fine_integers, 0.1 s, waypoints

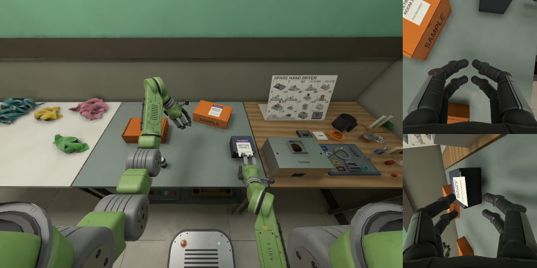R 438 -220 91, 86 -10 -50, -50 6 -86, 50, tips 19 -33 147, 18 33 146, -18 33 147, -18 -33 147. L 634 78 162, 4 -45 -89, -100 -8 0, 6, tips 18 11 147, 18 -11 147, -18 -11 146, -18 10 147. Base. Head 0 50. Camera 107 -5 698, 65 0 -76, 0 -100 0
43768,-21987,9137,-15018,16945,-9720,4967,1857,-3308,14656,1842,3259,14625,-1842,3299,14674,-1842,-3310,14665,63437,7753,16176,20486,-18841,4895,563,1824,1105,14699,1842,-1058,14667,-1842,-1068,14643,-1842,1047,14662,0,0,0,-6,8677

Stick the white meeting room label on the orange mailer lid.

43866,-21813,9127,-15036,16952,-9742,4977,1861,-3340,14659,1842,3315,14717,-1842,3324,14679,-1842,-3221,14725,63539,7853,16102,20389,-19007,4860,640,1905,1129,14683,1842,-1133,14682,-1842,-1051,14673,-1842,1080,14674,-371,-887,4,154,8596
